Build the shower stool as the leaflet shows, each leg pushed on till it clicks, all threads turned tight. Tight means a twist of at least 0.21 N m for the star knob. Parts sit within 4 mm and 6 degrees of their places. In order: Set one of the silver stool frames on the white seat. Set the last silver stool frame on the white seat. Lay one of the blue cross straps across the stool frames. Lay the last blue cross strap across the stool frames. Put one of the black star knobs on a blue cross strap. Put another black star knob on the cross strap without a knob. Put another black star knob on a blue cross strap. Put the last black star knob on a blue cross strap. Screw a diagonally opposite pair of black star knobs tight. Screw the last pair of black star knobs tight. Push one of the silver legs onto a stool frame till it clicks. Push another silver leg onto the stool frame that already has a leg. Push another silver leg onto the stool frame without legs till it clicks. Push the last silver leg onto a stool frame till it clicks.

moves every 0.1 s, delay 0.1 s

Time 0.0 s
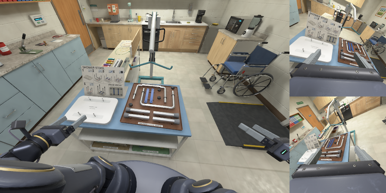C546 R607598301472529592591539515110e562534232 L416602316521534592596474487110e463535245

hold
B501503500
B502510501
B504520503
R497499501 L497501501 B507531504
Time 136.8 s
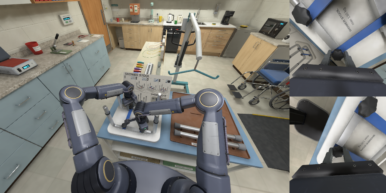C546 R493668331500600500471500596031e562576314 L470668379500600500425500434041e416582328

R501500498500554499500 L501499499500446500500
R501500498500555499500 L501499499500445500500
R501500498500554500500 L500499499500446500500
R501500498500555500500 L501499499500445500500
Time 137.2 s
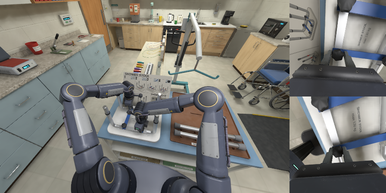C546 R493668331500600500548500588031e558570311 L470668379500600500494500400041e420578328

R501500498500555500500 L501499499500445500500
R501499498500554500500 L501498499501446500500
R501499498500555500500 L500498499501445500500
R501499498500555500500 L501499498500445500500
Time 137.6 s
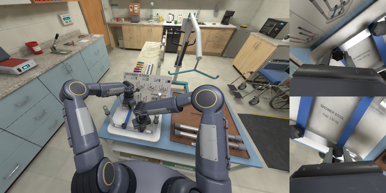C546 R493668331500600500597500526031e554565308 L470668379500600500568500427041e424574327

R501499498500554500500 L501499498500446500500
R501499498500554500500 L501499499500446500500
R500499498500551500510e484489489 L500499499500449500460
R500499498500536500500 L500499499500465500500
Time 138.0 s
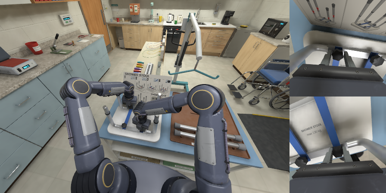C546 R493668331500600500586500449031e548560304 L470668379500600500600500497041e428570326

R500499498500512500500 L500499499500488500500
R500499498500482500500 L501499499500517500500
R500499498500458500500 L501499499500541501500
R501500499500447500500 L501499499500553501500
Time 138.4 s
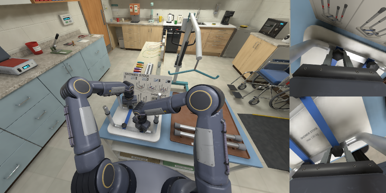C546 R493668331500600500585500448041e546559302 L470668379500600500600500499031e429569326

R501500499500446500500 L501499499500555500500
R501499499500444500500 L501499499500556500500
R501499499500444500500 L501499499500555500500
R500499499500446500500 L501499499500554500500
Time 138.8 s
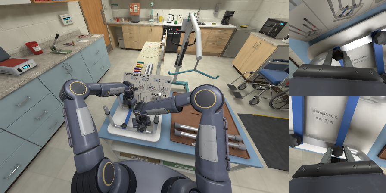C546 R493668331500600500597500525041e552564307 L470668379500600500569500428031e424573327

R500500499500446500500 L501499499500554500500
R501500499500446500500 L501499499500555500500
R501500499500446500500 L501499499500555500500
R501499499500445500500 L501499499500556500500
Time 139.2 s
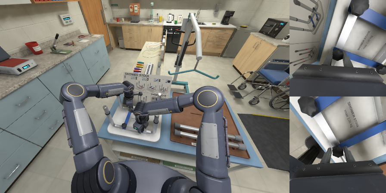C546 R493668331501600500550500587041e557569311 L470668379500600500496500400031e420577327

R501499499499445500500 L501499499500554500500
R501499499499444500500 L501499499500555500500
R500500499500445501500 L501499499500555500500
R500500498500446501500 L501499499500554500500
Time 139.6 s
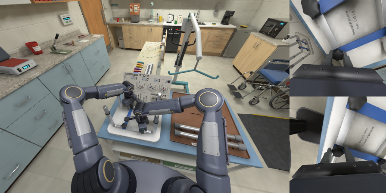C546 R493668331501600500472501596041e561576314 L470668379500600500426500433031e417582328

R501500498500445500500 L501499498500555500500
R501499499500445500500 L501499498500556500500
R501499499500449500460 L501499498500552500510
R501499499500466500500 L501499498500534500500
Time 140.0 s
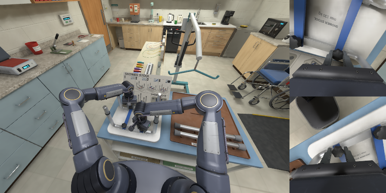C546 R493668331500600500412500547041e565581316 L470668379500600500400500507031e414586329

R501500499500488500500 L501499498500512500500
R500500499500517500500 L501498498500483500500
R501500499500541500500 L501498499500459500500
R501500499500553500500 L500499500500447500500
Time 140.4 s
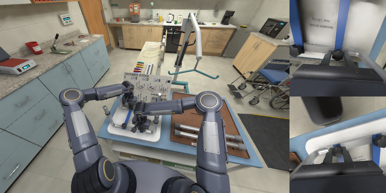C546 R493668331500600500411500545030e565582317 L470668379500600500400500509041e414587329

R501500499500556500500 L500500499500445500500
R501500499500555500500 L500499499500446500500
R501500499500554500500 L501499499500446500500
R501500498500554499500 L501499499500446500500
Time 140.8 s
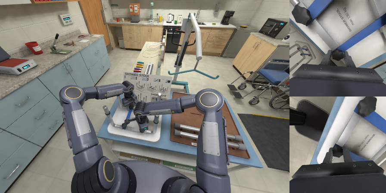C546 R493668331500600500471500596030e562577315 L470668379500600500424500434041e416583329

R501500498500555499500 L501499499500445500500
R501500498500555500500 L501498499501444500500
R501499498500553500500 L500499499501446500500
R501499498500555500500 L500499499500445500500
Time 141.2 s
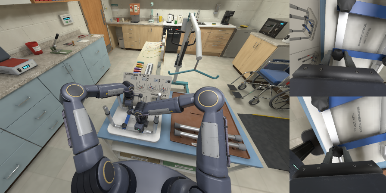C546 R493668331500600500548500588030e559571311 L470668379500600500495500400041e420578328

R501499498500556500500 L500499499500445500500
R501499498500555500500 L501498499500446500500
R501499498500554500500 L501499498500445500500
R500499498500555500500 L501499499500444500500
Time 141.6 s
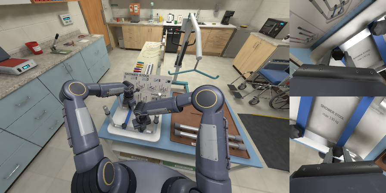C546 R493668331500600500597500526030e554565308 L470668379500600500568500427041e423574327

R500499498500554500500 L501499499501446500500
R500499498500555500500 L501499499501445500500
R500499498500551500510e484489489 L501499499500449500460
R500499498500534500500 L500499499500466500500
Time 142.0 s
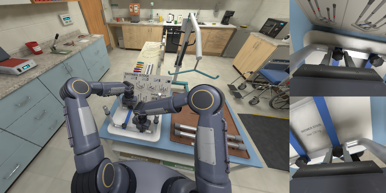C546 R493668331500600500586500449030e548560304 L470668379500600500600500498041e428570326

R500499498500516500500 L500499499500484500500
R501499499500505500500
L501499499
hold
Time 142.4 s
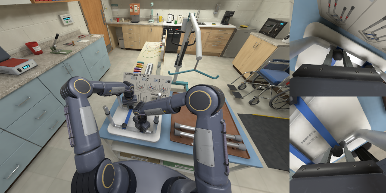C546 R493668331500600500572500431040e545558302 L470668379500600500598500521031e430569326

hold
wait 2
R500499499500478500500 L501499499500522501500
R501499499500455500500 L501499499500544501500
R502500500500446500500 L501499499500554501500
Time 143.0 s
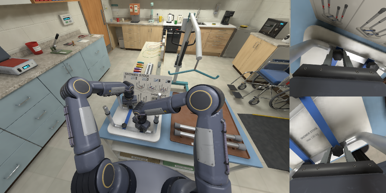C546 R493668331500600500585500448040e546559302 L470668379500600500600500499031e429569326

R501500499500446500500 L501499499500554501500
R500500499500446500500 L501499499500554501500
R501499499500445500500 L501499499500556501500
R501500499500446501500 L501499499500554500500
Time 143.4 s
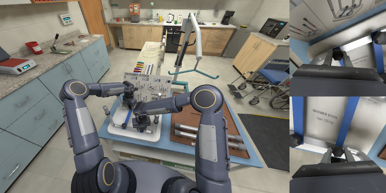C546 R493668331500600500597500525040e552564307 L470668379500600500569500428031e424573327

R501500498500446501500 L501499499500554500500
R501500498500444500500 L501499499500556500500
R500499499500444500500 L501499499500556500500
R500499500500446500500 L501499499501555500500
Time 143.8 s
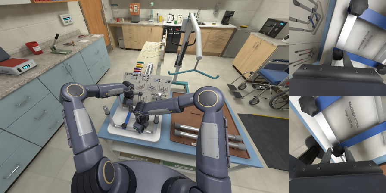C546 R493668331500600500540500592040e559571312 L470668379500600500486500401031e419579328

R501500499500446500500 L501498499501554500500
R501500498500445500500 L501498499500554500500
R501500498500445500500 L501498499500556500500
R501499499500445500500 L501498499500556500500
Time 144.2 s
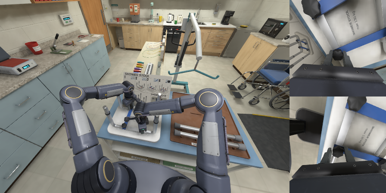C546 R493668331501600500463500593040e562577315 L470668379500600500419500441031e416583329

R501499499500445500500 L501498499500555500500
R501499499500446500500 L501498499500554500500
R501500499500449500460 L501498499500551500510
R500500499500465500500 L501498499500535500500
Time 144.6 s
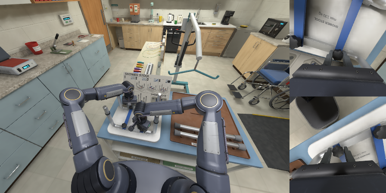C546 R493668331501600500412500547040e565581316 L470668379500600500400500506031e414586329

R500499499500488500500 L501498499500512500500
R500499499500517500500 L501498499500483500500
R501499499500541500500 L500499499500459500500
R501499499500552500500 L500500499500448500500
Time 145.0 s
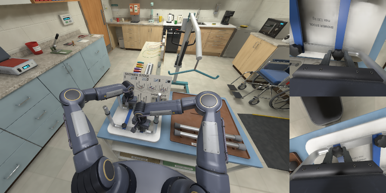C546 R493668331501600500411501545030e565582317 L470668379500600500400500509041e414587329

R501499499500556500500 L500500499500445500500
R501499499500555500500 L501499499500446500500
R501499499500555500500 L501498499501445500500
R501499499500554500500 L501499498500445500500
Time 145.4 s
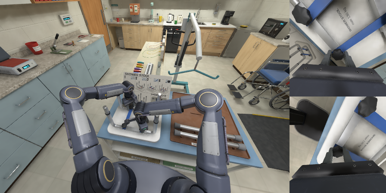C546 R493668331500600499480501598030e561576314 L470668379500600500431500428041e417582328

R501499498500556500500 L500499499500444500500
R501499498500554500500 L501499499500446500500
R501499498500554500500 L501499499501446500500
R501499498500555500500 L500499499501445500500
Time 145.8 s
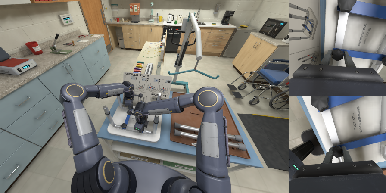C546 R493668331500600499557501582030e558570311 L470668379500600500505500400041e420577327

R501499498500555500500 L500499499500445500500
R501499498500555500500 L501499498500445500500
R501499498500555500500 L501498499500445500500
R501499498500555500500 L501499499500445500500
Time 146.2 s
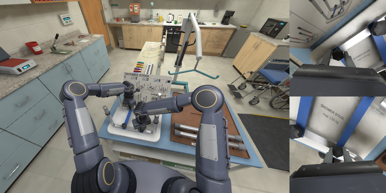C546 R493668331500600500597500526030e554566308 L470668379500600500568500427041e423574327

R501499498500554500500 L500499499500446500500
R500499498500554500500 L500499499500446500500
R500498498500552500510 L501499499501448500460
R500498498500534500500 L501499499500465501500
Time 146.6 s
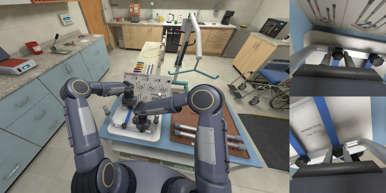C546 R493668331500600500586500449030e549561304 L470668379500600500600500497041e427570326

R500498498500513500500 L501498498500487500500
R500499498500482500500 L500499499500518500500
R501500499500458500500 L501499499500542500500
R501500499500448500500e512511509 L501499499500553500500
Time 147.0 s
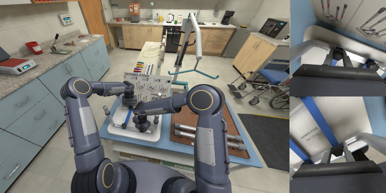C546 R493668331500600500590500457040e549561304 L470668379500600500599500490030e427570326

R501499499500446500500 L501499499500555500500
R500499499500445500500 L501499499500555500500
R501499499500445500500 L501499499500555500500e492508503
R501500499500445500500 L501499499500555500500
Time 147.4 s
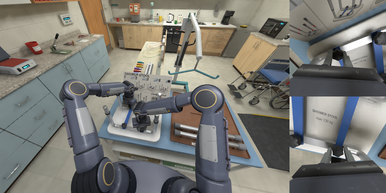C546 R493668331500600499594500535040e554565308 L470668379500600500561500421030e423574327

R501500499500446500500 L500499499500554500500
R501500499500446500500 L500499499500555500500
R500499499500446501500 L500499499500554500500
R500499499500446501500 L501499499500554500500
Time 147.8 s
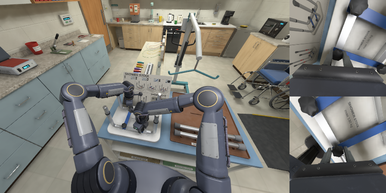C546 R493668331500600500550500587040e557570311 L470668379500600500496500400030e420577327

R501500499500445500500 L501499499500555500500
R501500499500446500500 L501499499500554500500
R500500499500446500500 L501499499500554500500
R501499499500445500500 L501499499500556500500
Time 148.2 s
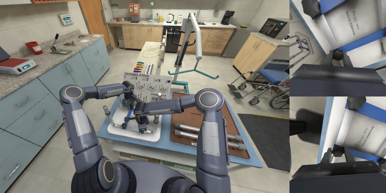C546 R493668331500600500472500596040e562576314 L470668379500600500426500433030e417582328

R501499499500445500500 L501499499500555500500
R501499499500445500500 L501498499500555500500
R500500498500449500460 L501498499500551500510
R500500499500466500500 L501498499500534501500
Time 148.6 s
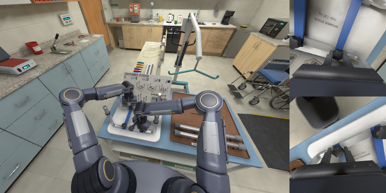C546 R493668331500600500412500547040e565581316 L470668379501600500400501506030e414586329

R501499499500487500500 L501498499500513501500
R501499499500518500500 L501498499500483500500
R501499498500541500500 L501498499500459500500
R500500499500552500500 L500499499500448500500
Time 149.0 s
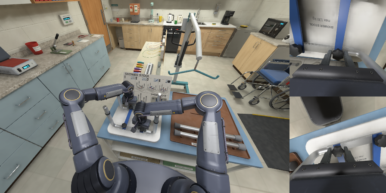C546 R493668331501600500412501547040e565582317 L470668379501600500400501508040e414587329

R501499499501554500500 L500500499500446500500
R500499499501555500500 L500500499500445500500
R501499499500554500500 L500499498500445500500
R501499498500554500500 L501498499500446500500
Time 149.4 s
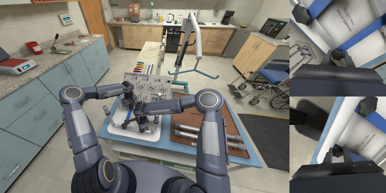C546 R493668331501600500471501596031e562577315 L470668379501600500425500434040e416583328

R501499498500555500500 L501499499500446500500
R501499498500555500500 L501499499500445500500
R501499498500555500500 L500499498500444500500
R501498498500554500500 L501499499500445500500
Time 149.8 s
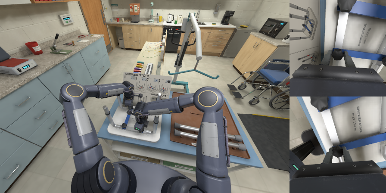C546 R493668331500600499548501588031e558571312 L470668379500600500495500400040e419578328

R501498498500555500500 L501499499500446500500
R501498498500555500500 L501498499500446500500
R501498498500554500500 L500498499500446500500
R500498498500554500500 L501499499500445500500
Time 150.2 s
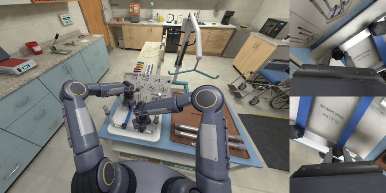C546 R493668331500600499597501526031e554566308 L470668379500600500568499427040e423574327

R500498498500554500500 L501499499501446501500
R500498498500555500500 L500499499500446501500
R500498498500552500510 L501499499500448500460
R500498498500535500500 L501499499500465500500
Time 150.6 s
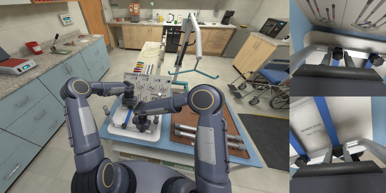C546 R493668331499600500581500441031e547560303 L470668379500600500600500507040e429569326

R500498498500515500500 L501499498501485500500
R500498498500504500500
R501499499 L501499499500499500500
hold
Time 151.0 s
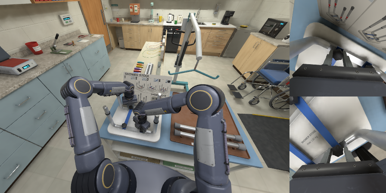C546 R493668331499600500572500431041e546559302 L470668379500600500598500521030e430569325

hold
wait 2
R501500499500478500500 L501499498500523500500
R501500499500456500500 L501499498500545500500
R501499499500447500500 L501499499500554500500
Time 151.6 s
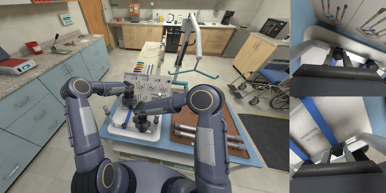C546 R493668331500600500585500448041e547560303 L470668379500600500600500499030e429569326

R500499499500445500500 L500499499500555500500
R500499499501446500500 L500499499500554500500
R501500499501446500500 L500499499500554500500
R501500498500445500500 L500499499500555501500
